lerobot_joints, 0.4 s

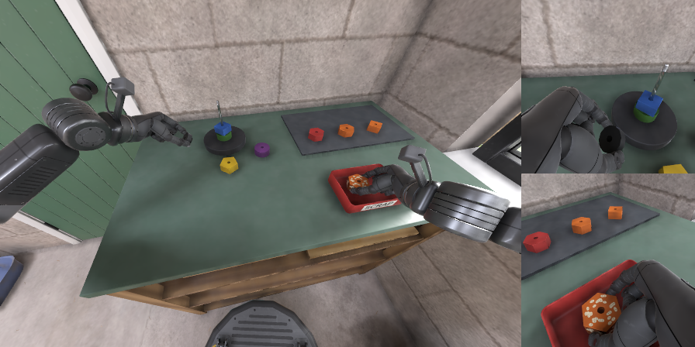R joints 96 81 -92 140 -143 66 -54, 465 -261 28, 40 47 -79, 76 -65 0, 33, tips 15 13 124, 15 78 125, 6 45 63, -10 42 56, -22 42 51. L joints 68 65 -44 114 65 -60 79, 563 237 97, 22 -63 -74, -94 -33 0, 18, tips 14 -24 124, 15 -68 125, 6 -45 63, -10 -43 56, -22 -42 51. Torso joints 183. Base. Head 2 39. Camera 158 3 403, 66 3 -75, 3 -100 -1
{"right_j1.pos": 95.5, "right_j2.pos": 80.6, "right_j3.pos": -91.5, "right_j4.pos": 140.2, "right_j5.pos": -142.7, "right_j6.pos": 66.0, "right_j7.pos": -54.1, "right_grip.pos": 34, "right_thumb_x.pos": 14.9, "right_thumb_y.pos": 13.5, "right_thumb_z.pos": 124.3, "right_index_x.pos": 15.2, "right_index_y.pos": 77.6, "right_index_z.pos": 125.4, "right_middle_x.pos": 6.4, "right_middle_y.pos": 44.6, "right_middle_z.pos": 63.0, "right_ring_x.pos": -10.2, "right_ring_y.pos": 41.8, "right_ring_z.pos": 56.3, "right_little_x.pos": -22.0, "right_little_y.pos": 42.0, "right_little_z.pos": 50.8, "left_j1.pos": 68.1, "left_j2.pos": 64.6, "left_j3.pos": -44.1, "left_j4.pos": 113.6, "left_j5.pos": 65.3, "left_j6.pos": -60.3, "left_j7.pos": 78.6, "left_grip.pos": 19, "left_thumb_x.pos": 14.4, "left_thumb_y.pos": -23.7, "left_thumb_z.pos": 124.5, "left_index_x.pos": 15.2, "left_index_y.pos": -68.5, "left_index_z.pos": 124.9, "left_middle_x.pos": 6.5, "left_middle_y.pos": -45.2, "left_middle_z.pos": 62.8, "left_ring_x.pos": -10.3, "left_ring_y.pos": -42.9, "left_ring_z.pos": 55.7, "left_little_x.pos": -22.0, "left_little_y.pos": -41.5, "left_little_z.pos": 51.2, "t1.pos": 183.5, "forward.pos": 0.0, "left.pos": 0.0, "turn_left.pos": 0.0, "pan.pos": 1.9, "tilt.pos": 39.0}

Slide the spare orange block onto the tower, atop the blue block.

{"right_j1.pos": 107.5, "right_j2.pos": 78.1, "right_j3.pos": -90.8, "right_j4.pos": 135.2, "right_j5.pos": -129.4, "right_j6.pos": 69.3, "right_j7.pos": -60.8, "right_grip.pos": 40, "right_thumb_x.pos": 14.9, "right_thumb_y.pos": 9.8, "right_thumb_z.pos": 124.3, "right_index_x.pos": 15.2, "right_index_y.pos": 83.5, "right_index_z.pos": 125.4, "right_middle_x.pos": 6.3, "right_middle_y.pos": 42.6, "right_middle_z.pos": 70.5, "right_ring_x.pos": -10.2, "right_ring_y.pos": 40.8, "right_ring_z.pos": 62.4, "right_little_x.pos": -21.1, "right_little_y.pos": 39.7, "right_little_z.pos": 56.0, "left_j1.pos": 68.3, "left_j2.pos": 64.5, "left_j3.pos": -44.1, "left_j4.pos": 113.6, "left_j5.pos": 65.4, "left_j6.pos": -60.5, "left_j7.pos": 78.6, "left_grip.pos": 3, "left_thumb_x.pos": 14.6, "left_thumb_y.pos": -35.5, "left_thumb_z.pos": 122.2, "left_index_x.pos": 17.0, "left_index_y.pos": -57.4, "left_index_z.pos": 122.4, "left_middle_x.pos": 6.5, "left_middle_y.pos": -44.5, "left_middle_z.pos": 62.4, "left_ring_x.pos": -10.6, "left_ring_y.pos": -42.4, "left_ring_z.pos": 56.0, "left_little_x.pos": -21.4, "left_little_y.pos": -41.7, "left_little_z.pos": 52.0, "t1.pos": 182.4, "forward.pos": 0.2, "left.pos": 0.0, "turn_left.pos": 0.0, "pan.pos": 1.9, "tilt.pos": 38.9}
